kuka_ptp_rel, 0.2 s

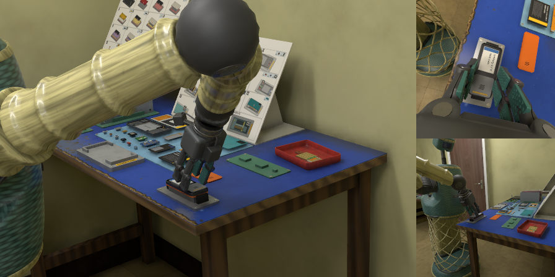R joints 126 43 48 130 125 39 -47, 523 -42 60, -13 48 -87, 96 27 0, 40. Torso joints 512. Base. Camera 60 -1441 645, 32 89 -32, 93 -36 -6

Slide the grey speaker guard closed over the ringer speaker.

PTP_REL {A1 0.07, A2 0.13, A3 0.13, A4 0.00, A5 0.15, A6 0.15, A7 -0.06}
GRIP(33.9)
